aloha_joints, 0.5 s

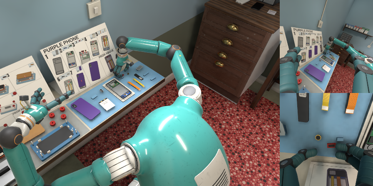R joints 115 68 -64 88 93 -98 -53, 597 -233 1, 2 0 -100, -17 99 -1, 40, tips 0 -30 130, 12 28 131, -12 28 131. L joints 59 63 44 115 119 -79 96, 448 269 290, 42 -91 -7, -85 -42 31, 126, tips 0 75 145, 12 -74 147, -12 -74 147. Torso joints 262. Base. Camera -226 504 967, 47 -52 -72, -71 -70 4
[1.027, 1.100, 0.773, 2.010, 2.079, -1.378, 1.684, 1.00, 0.000, 0.075, 0.145, 0.012, -0.074, 0.147, -0.012, -0.074, 0.147, 2.009, 1.189, -1.117, 1.530, 1.620, -1.713, -0.929, 0.32, 0.000, -0.030, 0.130, 0.012, 0.028, 0.131, -0.012, 0.028, 0.131, 0.262, 0.000, 0.000, 0.000]

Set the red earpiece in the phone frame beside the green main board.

[1.027, 1.100, 0.773, 2.010, 2.079, -1.378, 1.684, 1.00, 0.000, 0.075, 0.145, 0.012, -0.074, 0.147, -0.012, -0.074, 0.147, 2.020, 1.186, -1.111, 1.524, 1.624, -1.728, -0.928, 0.32, 0.000, -0.029, 0.130, 0.012, 0.028, 0.130, -0.012, 0.028, 0.131, 0.262, 0.000, 0.000, 0.000]
